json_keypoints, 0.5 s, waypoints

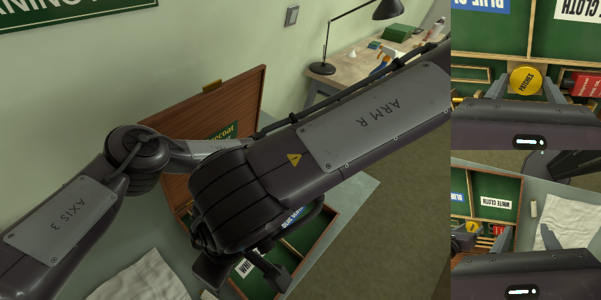R 259 -1 239, -1 -1 -100, -84 54 1, 55. L 506 -73 30, 0 0 -100, -69 73 0, 68. Base. Head 0 46. Camera 138 -1 691, 69 0 -72, 0 -100 0
{"right": {"points": [260.6, 0.0, 358.8, 291.0, -20.9, 238.6, 227.7, 19.6, 239.1]}, "left": {"points": [505.9, -73.7, 150.4, 475.9, -41.5, 30.4, 536.1, -105.4, 30.3]}, "base": [0.0, 0.0, 0.000], "head": [0.001, 0.798]}

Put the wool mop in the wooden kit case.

{"right": {"points": [243.7, 2.8, 298.2, 274.1, -18.3, 178.0, 210.8, 22.2, 178.4]}, "left": {"points": [491.9, -49.6, 201.5, 460.1, -19.0, 81.6, 523.8, -79.3, 81.4]}, "base": [0.0, -0.1, 0.000], "head": [-0.001, 0.798]}
